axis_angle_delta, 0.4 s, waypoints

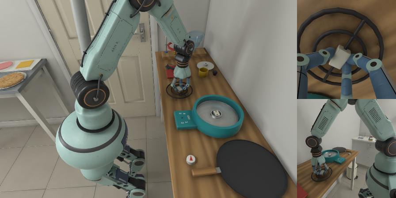R 382 238 27, 0 0 -100, 91 42 0, 13, tips 0 -30 146, 5 4 146, -6 4 145. Base. Camera 207 -500 625, -2 74 -67, 100 -4 -8

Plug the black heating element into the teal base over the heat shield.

position: 0.1 -0.1 3.9; gripper: 3.5; thumb: 0.0 3.8 -2.1; index: -3.6 -2.2 -4.0; middle: 3.6 -2.2 -3.9
base: 0.0 0.0 0.0
